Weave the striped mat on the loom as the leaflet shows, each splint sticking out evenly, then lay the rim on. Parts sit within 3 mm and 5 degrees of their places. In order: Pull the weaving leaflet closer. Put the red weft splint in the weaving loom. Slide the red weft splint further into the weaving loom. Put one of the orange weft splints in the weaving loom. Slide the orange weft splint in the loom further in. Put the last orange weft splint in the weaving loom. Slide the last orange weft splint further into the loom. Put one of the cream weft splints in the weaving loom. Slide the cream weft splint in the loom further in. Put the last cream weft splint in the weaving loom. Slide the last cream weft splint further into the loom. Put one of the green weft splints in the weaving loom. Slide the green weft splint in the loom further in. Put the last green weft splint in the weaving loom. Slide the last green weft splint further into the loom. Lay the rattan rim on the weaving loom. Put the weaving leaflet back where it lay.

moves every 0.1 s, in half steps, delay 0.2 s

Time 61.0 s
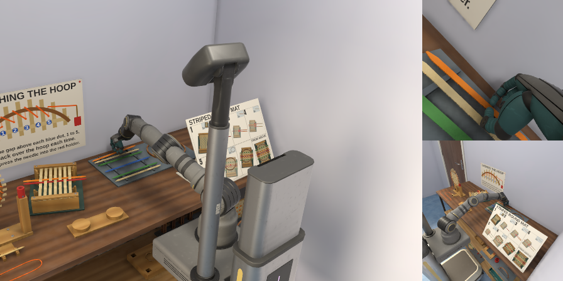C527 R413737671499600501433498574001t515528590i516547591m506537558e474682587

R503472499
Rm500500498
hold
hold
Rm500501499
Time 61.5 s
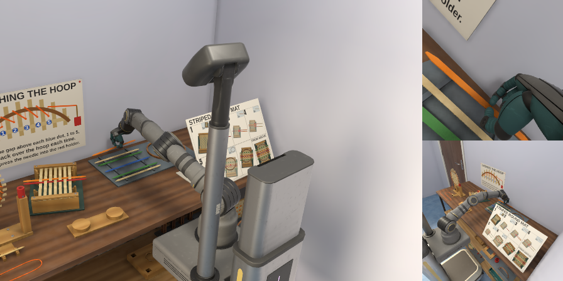C527 R413731671499600501433498574001t515528590i516547592m506537555e475680586

hold
Rm499498499
Rm499498499
hold
Rm500499500
Rm500499501
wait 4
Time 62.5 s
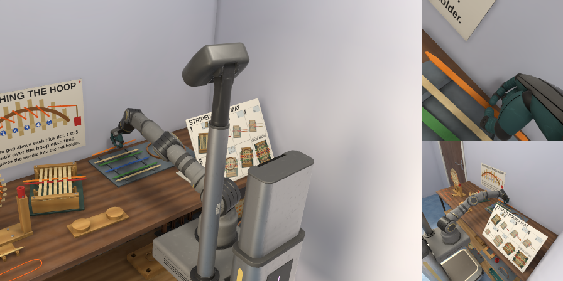C527 R413730671499600501433498574000t515528590i516547592m505535553e475680586

hold
R500480500
R501458498
R502428489500502500500
R505414475500506500500
R508426442498512499500
R515452407498518499500e480408388
R520478379496524500500
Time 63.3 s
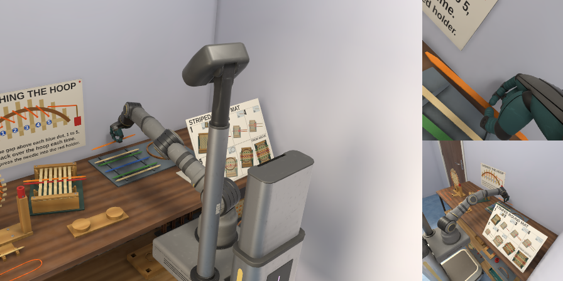C527 R413722669499600501434498575000t515528590i516547592m505535553e475676585

R524492364496528500500
R526500360496530500500
R526502357496530500500
R525504359497530498500e516462366
R525504359495528497500e519476368
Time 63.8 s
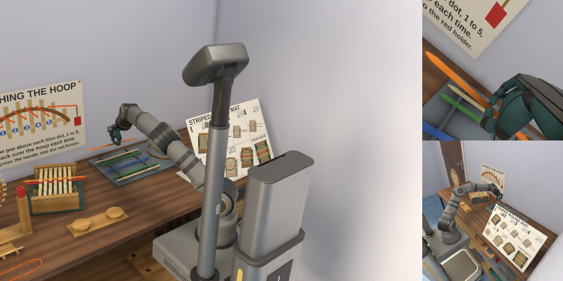C527 R416716647498600500446499584000t515529590i516547592m505535553e473658560

R525504359495528497500e523490370
R524502361496528500500e528500373
R518512369497528498500
R512524384497526498500
R500538417
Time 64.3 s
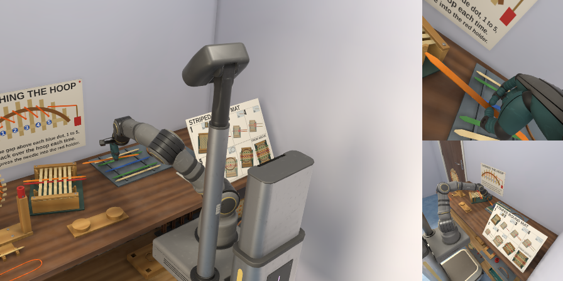C527 R421716618498600497464502593000t515529590i516547592m505535553e478652533

R492544451498510499500
R491536481
R494522494
hold
hold
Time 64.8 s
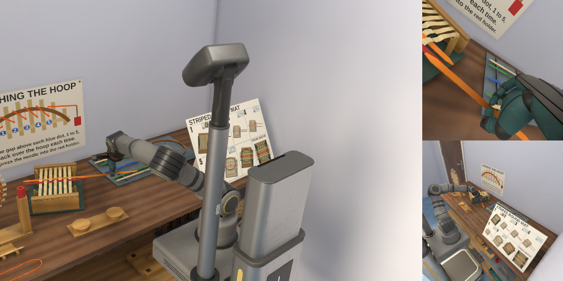C527 R422722602498600496475503597000t515529590i516547592m505535553e479657520

hold
R496512500496500502500
R491522499494500506500
R488524500
R487520499
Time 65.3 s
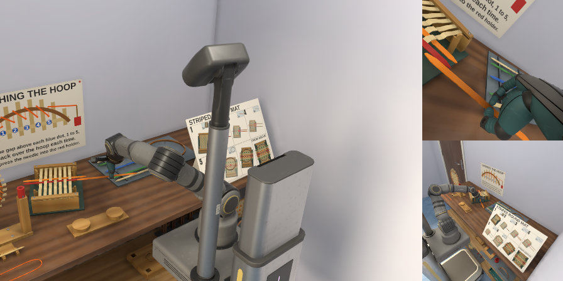C527 R421725602498600495475504597000t515529590i516547592m505535553e479657520

R488512497
R486506496
R483502497
R481500496
R480498495
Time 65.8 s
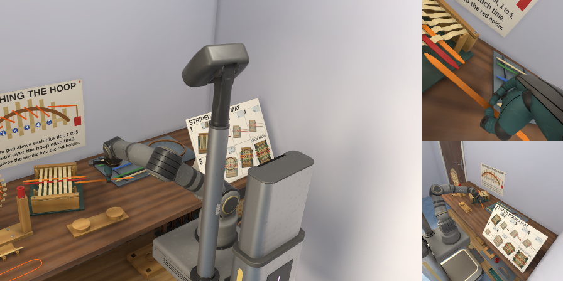C527 R418728601496600494475505597000t515529590i516547592m505535553e477658521

R481496496
R481494496
R481492496
R480494495
R478496494
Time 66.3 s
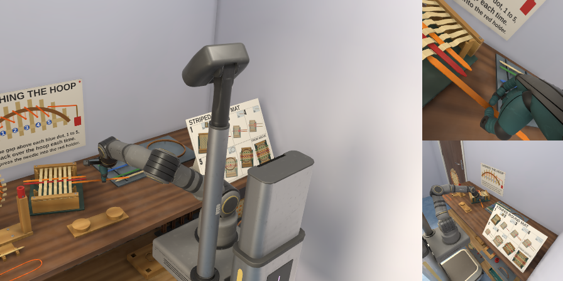C527 R414728600496600494475505597000t515529590i516547592m505535553e476660521

R475500495
R476502493
R481502496
hold
hold
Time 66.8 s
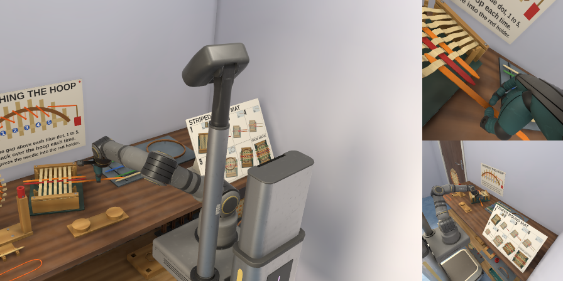C527 R409728598496600494475505597000t515529590i516547592m505535553e474662521

hold
R502498501
hold
R494498499
R481498496
R467498492
R459498490
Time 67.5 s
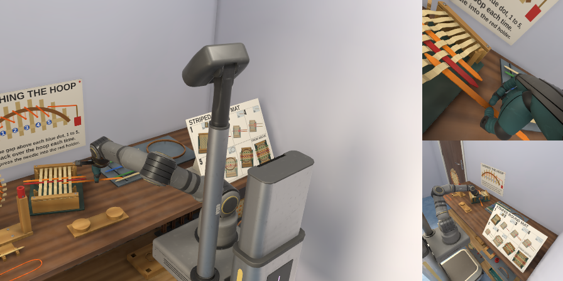C527 R408728598496600494475505597000t515529590i516547592m505535553e473663522

R456498488
R454498487
R453498486
R454498487
R464498490
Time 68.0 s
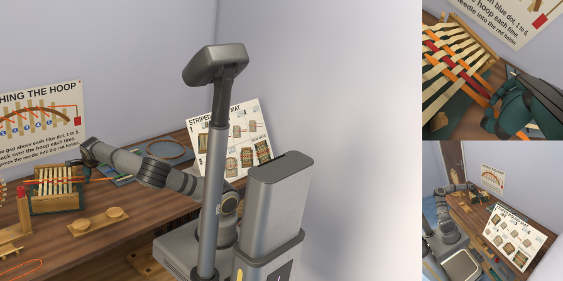C527 R399727595496600494475505597000t515529590i516547592m505535553e470667523

hold
hold
R497500501
hold
hold
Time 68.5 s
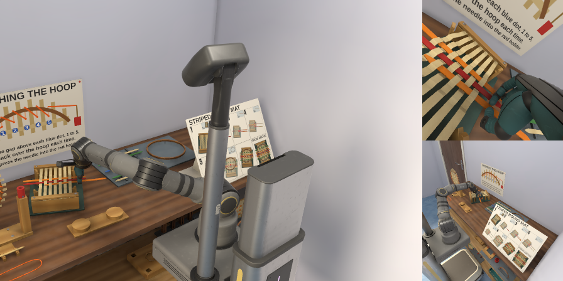C527 R394727593496600493475505597000t515528590i516547592m505535553e467670525

Rm500499500
R502496501t500502499i500498499
Rt500499500i500501500m500501500
R503494499m500501500
Rt500498500i500502500
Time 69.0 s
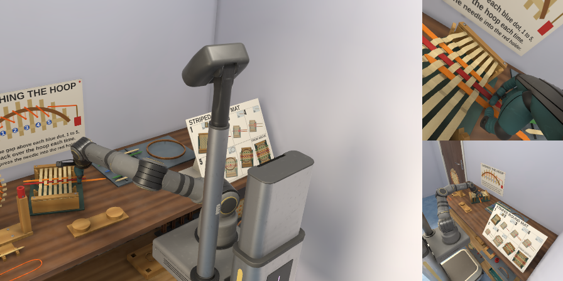C527 R393727593496600493475505597000t515528590i516547592m505534553e467670525

Rt500495500i499507500m500500503
R502494501t500496500i499507500m500500505
R509484505m500501506
R520476509503500499500m500502506
R548480517505498499500e521478480
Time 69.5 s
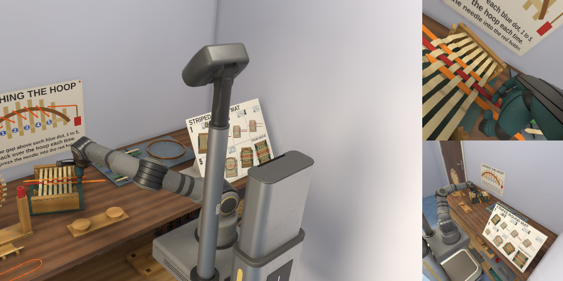C527 R394726593496600494475505597008t515524590i515554592m505535557e467670525

R576492521507494495500e532470470
R594506525509494493500e538466467
R594514525509494493500e538468471
R570524520m500500501e526480480
R541530513504496498500e511494490
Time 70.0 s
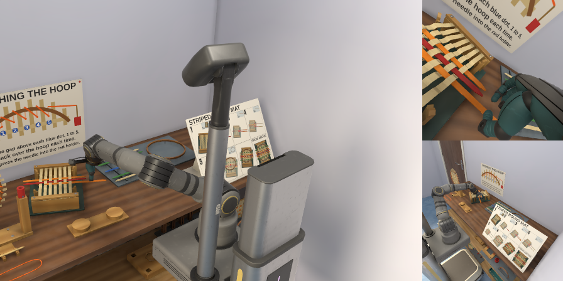C527 R406724597498600498473502596010t515524590i515555592m505537561e472665521

R518524506
hold
R503506502
hold
hold
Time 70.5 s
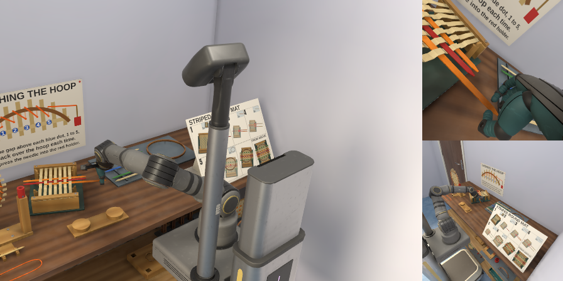C527 R413729598499600500471500596010t515524590i515555592m505536562e475663518

hold
Rt500504500i500495500
hold
R501498503i500495500
Rt500502500i501495500
Rt500502500i501495500
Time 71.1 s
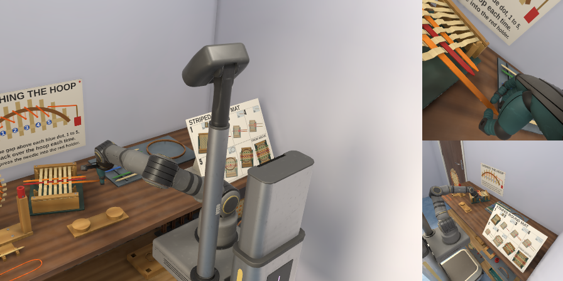C527 R413729599499600500471500596006t515526590i515552592m505536562e475663518

Ri501495500
Rt500503500i500495499
Rt500500499i500498499
Rt500502498i500497497m501500498
Rm501500497
R496498502t501505498i501496498
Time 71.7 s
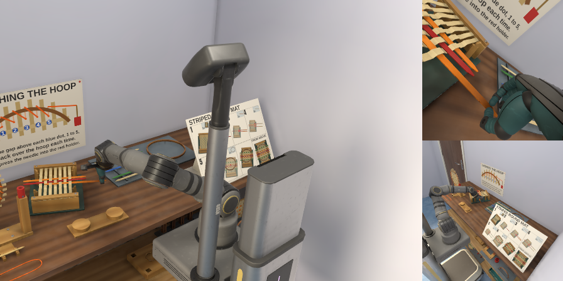C527 R413729599499600500471500596001t515528590i516546592m505536562e475663519

R492492502m500500497
R479490500501500498500
R466490494
R455494490t500504499m500500498
R448498486
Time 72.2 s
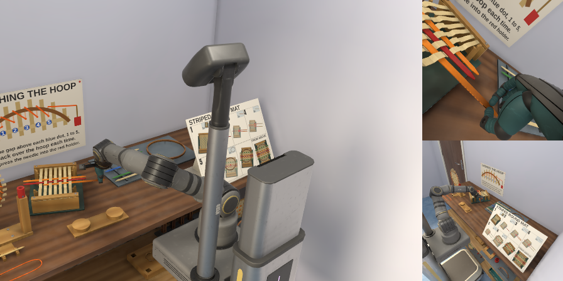C527 R411728599500600500471500596000t515528590i516546592m506536558e474663519

R446498485
R445500484m500501498
R450500487
R459500490499500502500
R472500493
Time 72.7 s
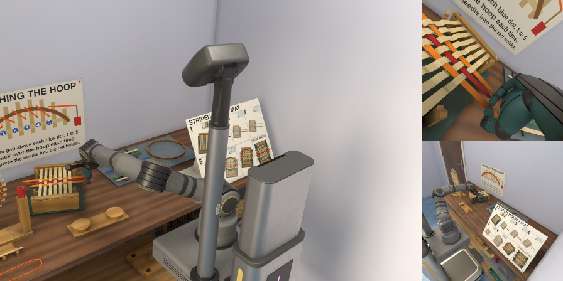C527 R400727595500600501471500596000t515529590i516546592m506537555e470668521

hold
hold
hold
hold
R502498501t500503499i500497499
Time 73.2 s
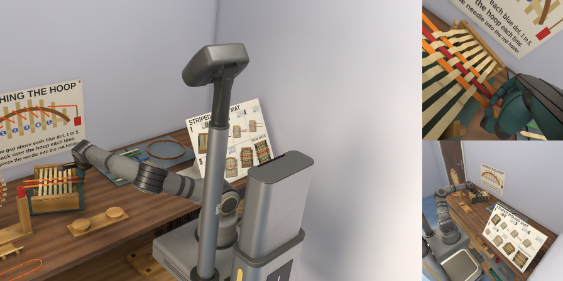C527 R395728594500600500471500596001t515529590i516546592m506537555e468671522

R502496501t500501500i500499500
R500494500t500499500i500501500
R501494498t500498500i500502500
Rt500497500i500503500
R502494501t500496500i499506500m500500502
R504482505t500498500m500499504
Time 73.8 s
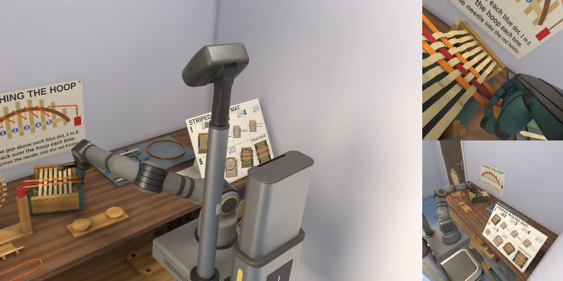C527 R395727594500600500471500596002t514528591i516547592m506537555e468671522

R509468512500498500500m500500505
R533468531500492500500m500500505
R561480554500484500500m500500504
R586494571500480500500
R599506581500476500500e538432534
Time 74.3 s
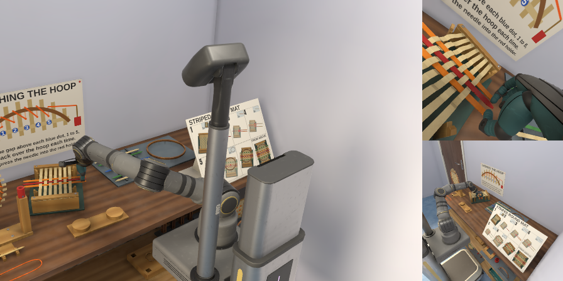C527 R397723595500600500469500595008t514525591i515553592m506537560e469668523

R604512584500474500500
R604516584500474500500
R605516587500474500500
R606516585501474498500
R605514587501474498500
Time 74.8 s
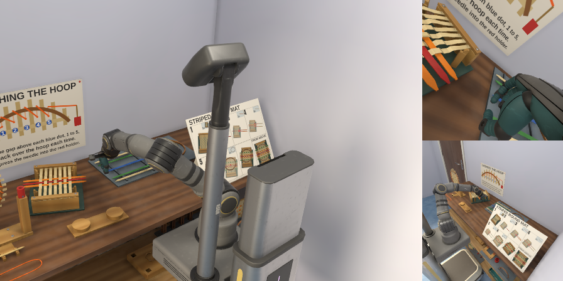C527 R413724609499600500456500590008t514525591i515553592m506537562e477654530

R606514585500474500500
R602514583500474500500
R593518578500476500500
R571528558500482500500
R543534537
